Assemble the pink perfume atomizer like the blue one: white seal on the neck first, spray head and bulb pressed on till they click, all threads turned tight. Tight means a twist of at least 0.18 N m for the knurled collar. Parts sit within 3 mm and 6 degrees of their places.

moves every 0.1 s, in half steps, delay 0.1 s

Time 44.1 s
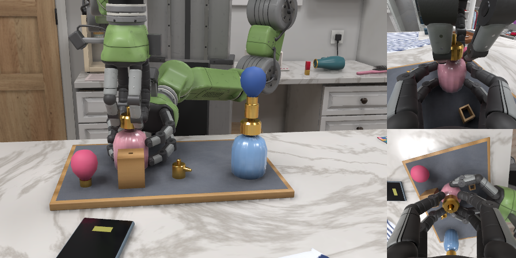C518 R473550415499600500498500600023t518481647i518519647m482520646r482480647e454502488 L474564417476526406403500524049t518533646i518468646m482468646r482533646e543553530

R499500502500396500500e499500502 Li502534488m502533488r502467489
R499498502500396500500e497502501 Li502534488m502533488r502467489
R499498502500396500500 Li502534488m502533488r502467489
R499500502500396500500e498502499 Li502534487m502533488r502467489e500500500
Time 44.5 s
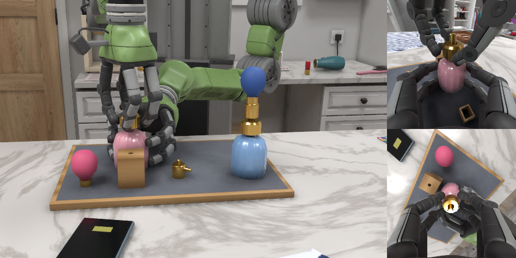C518 R473550415499600500429500570023t518481647i518519647m482520646r482480647e454502488 L474564417476525406403500524049t518533646i518468646m482468646r482533646e543553530

R499498502499396497500e497504501 Li502534487m502533488r502467489
R499500502501396498500t500505500i500495500m500495500r500505500e497504501 Li502534488m502533488r502467489
R499498502500396500500e498500499 Li502533488m502533488r502467489
R501498503500414500500t500505500i500495500r500505500 Li502534488m502533488r502467489
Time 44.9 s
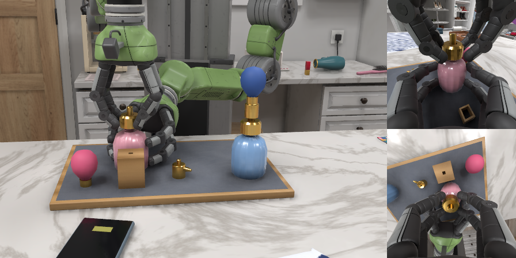C518 R473550415500600500400500500018t518483647i518518647m482518646r482482647e454502488 L474564417476525406403500524049t518533646i518468646m482468646r482533646e543553530

R501498503500456500500t500499500i500495500m500495500r500505500 Li502534488m502533488r502467489
Ri500495500m500495500r500505500 Li502533488m502533488r502467489
Ri500500499m500495500r500501500 Li502534488m502533488r502467489
Rt500504499i500495498m500497499r500504498 Li502534488m502533488r502467489
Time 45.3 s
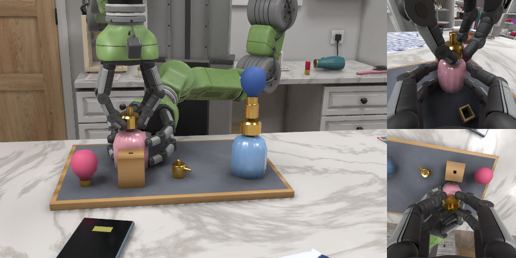C518 R473550415500600500404500471015t519483647i518514647m482513647r482486647e454501489 L474564417476525406403500524049t518533646i518468646m482468646r482533646e543553530

R501500503500520500500t500509497i500489495m500492496r500510495 Li501534487m502533488r502467489
R501500503500560500500t500513495i500483493m500486493r500516493 Li501534487m501533488r502467489
R501498503498592499500i500483492m500485492r500516493 Li501534488m501533488r502467489
R499498502498604499500m500486493 Li501534488m501533488r502467489
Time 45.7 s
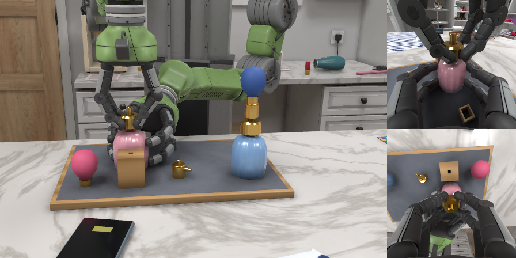C518 R473550415500600500400500500009t519487646i518512646m482511646r482489646e454503488 L474564417476525406403500525049t518533646i518468646m482468646r482533646e543553530

R499498502500604500500i500483493m500486494r500514494 Li501534488m501533488r501467489
R499496502502604501500t499510496i500484493m500487494 Li501534487m501533488r501467489
R500498500499604502500 Li501534487m501533488r501467489
R500498500499604502500 Li501533488m501533488r501467489
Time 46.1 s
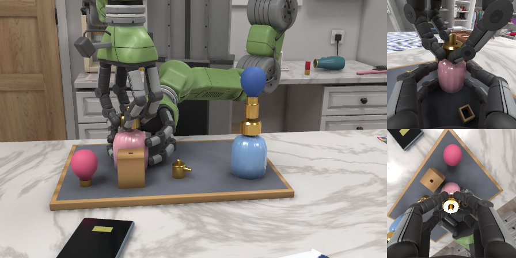C518 R473550415500600500428500570009t519487646i518512646m482510645r482489646e455507487 L474564417476525406403500525049t518533646i518468646m482468646r482533646e543553530

R499498502500606500500e502506494 Li501533488m501533488r501467489
R499498502500604500500e501498496 Li501533488m501533488r501467489
R499498502500604500500e499496497 Li501534488m501533488r501467489
R499498502500606500500e501498496 Li501533488m501533488r501467489
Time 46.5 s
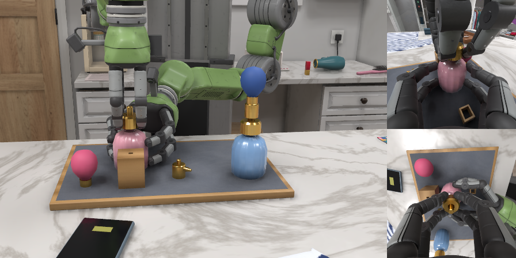C518 R473551415499600500498500600009t519487646i518512646m482510645r482489645e455510487 L474564417476525406403500525049t518533646i518468646m482468646r482533646e543553530

R497498501500606500500 Li501533488m501533488r501467489
R497498501500606500500e501498496 Li501533488m501533488r501467489e498502499
R499498502500604500500e501492498 Li501533488m501533488r501467489
R498498503500604500500 Li501533488m501533488r501467489
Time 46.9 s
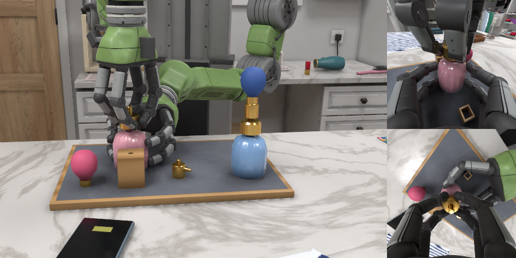C518 R473551415500600500569500572008t519487646i518512646m482510645r482490645e455510486 L474564417476526406403500525049t518533646i518468646m482468646r482533646e543553530

R498498503500604500500e501502496 Li501533488m501533488r501467489
R497498501500604500500e499492497 Li501533488m501533488r501467489e500498500
R498498503500606500500e499494497 Li501533488m501533488r501467489
R498498503500606500500e501500496 Li501533488m501533488r501467489
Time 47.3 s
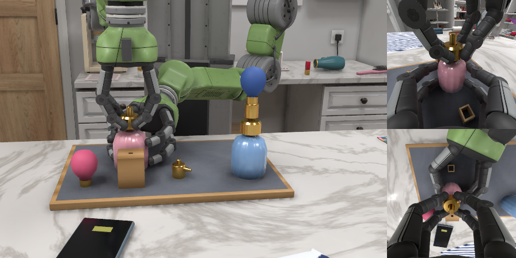C518 R473551415500600501600500503009t519487646i518512646m482510645r482490645e455510486 L474564417476525406403500525049t518533646i518468646m482468646r482533646e543553530

R498498503500604500500e499502497 Li501533488m501533488r501467489
R498498503500604500500e499498497 Li501533488m501533488r501467489
R498498503500604500500e501498498 Li501533488m501533488r501467489
R498498503500606500500e499500497 Li501533488m501533488r501467489
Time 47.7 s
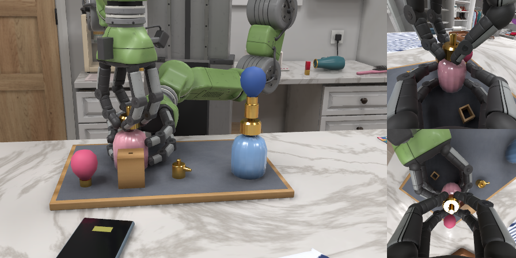C518 R473551415500600501573500432009t519487646i518512646m482510645r482490645e455510486 L474564417476525406403500525049t518533646i518468646m482468646r482533646e543553530

R498498503500606500500e500500500 Li501533488m501533488r501467489
R498498503500606500500e501500498 Li501533488m501533488r501467489
R499498504500596500500t500509496i500486494m500488495r500512494 Li501533488m501533488r501467489
R501498503500576500500t500503498i500494497m500496498r500505497 Li501533488m501533488r501467489
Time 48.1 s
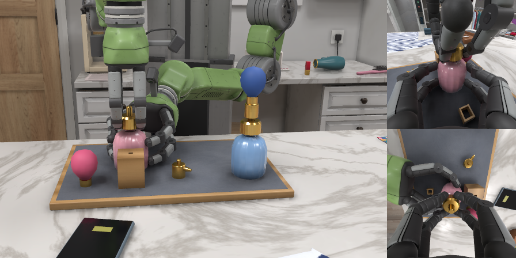C518 R473551415500600501504501400009t519487646i518512646m482510645r482490645e455510486 L474564417476525406403500525049t518533646i518468646m482468646r482533646e543553530

R501498503500550500500t500496500i500503500m500505500r500495500 Li501533488m501533488r501467489
Rt499493501i500507501m500509501r500491501 Li501534487m501533487r501467489
R501498503500490500500i500507501m500509501r500491501 Li501534487m501533487r501467489
R499498502500464500500i500506501m500507502r500492502e499486502 Li501534488m501533488r501467489e498502499
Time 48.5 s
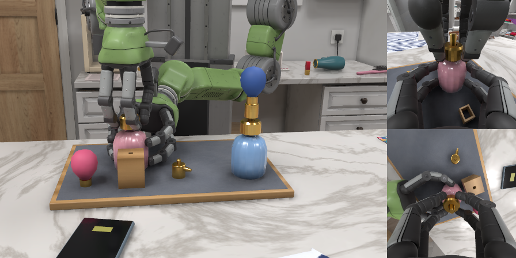C518 R473551415501600500475501403018t518482646i518517646m482516646r482484646e455512486 L474564417476525406403500525049t518533646i518468646m482468646r482533646e543553530

R499498502500440500500t500499500i500503500m500503501r500497501 Li501533488m501533488r501467489
R499498502500416500500i500501500
R499500502500402500500i500499500m500499500r500501500
R501500503500396500500
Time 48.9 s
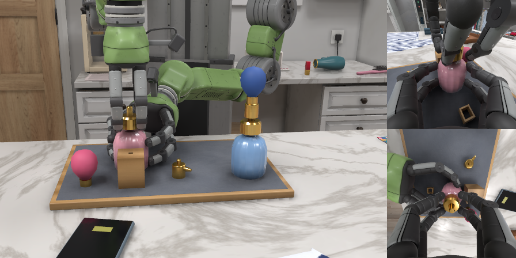C518 R473551415500600501526501403024t518480646i518520647m482520647r482479647e455509486 L474564417476525406403500524049t518533646i518468646m482468646r482533646e543554530

R501498503500396500500e499474504 Le498502499
R501498503500396500500
R499498502500396500500
R501500503500396500500
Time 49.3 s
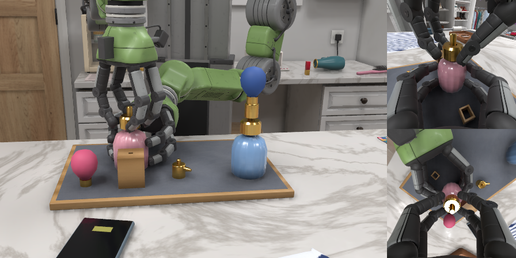C518 R473551415500600501586501449023t518480646i518519647m482520647r482480647e455504488 L474564417476525406403500524049t518533646i518468646m482468646r482533646e543554530

R501498503500398500500
R499498502500398500500e501500498
R499498502501396498500e501508496 Le500494500
R499500502501396498500
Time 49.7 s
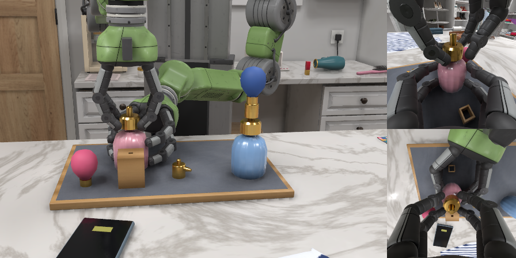C518 R473551415499600500597501523023t518480646i518519647m482519647r482480647e454502488 L474564417476525406403500524049t518533646i518468646m482468646r482533646e543554530

R499498502500394500500e500500500
R499502504500396500500e501508498 Le500498500
R501498503500396500500
R499498502500396500500e500500500
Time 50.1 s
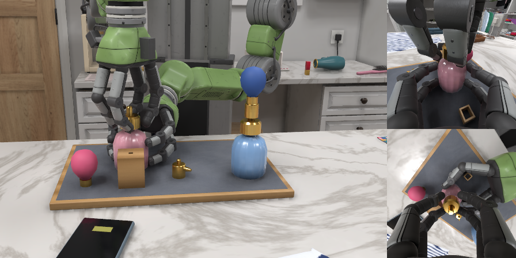C518 R473551415499600501553500585023t518480646i518519647m482519647r482480647e454503488 L474564417476526406403500524049t518533646i518468646m482468646r482533646e543553530

R499500502500396500500
R499498502498396499500e498500503
R499496502498396499500e498502503
R498500503500396500500e500502500 Le500496500
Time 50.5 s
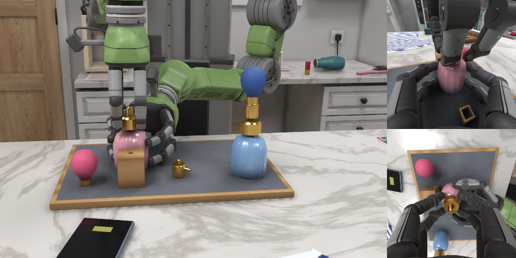C518 R473551415500600500478500598023t518480646i518519647m482519647r482480647e454502489 L474564417476525406403500524049t518533646i518468646m482468646r482533646e543554530

R499498502500396500500e499502497
R499498502500396500500
R499500502500396500500e498498499
R499498502500396500500e499504497 Le500496500
